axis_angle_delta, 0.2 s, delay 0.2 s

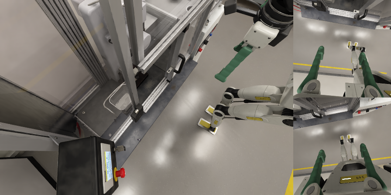R 355 59 1333, -3 0 -100, 0 -100 0, 124. L 349 383 1293, 1 -1 -100, -2 -100 1, 124. Camera 401 762 1661, 23 -29 -93, -80 -60 -1

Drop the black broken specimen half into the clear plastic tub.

right position: 0.1 0.0 0.0
left position: 3.0 1.0 -1.5; rotation: -0.63 -0.55 -0.55 5.7
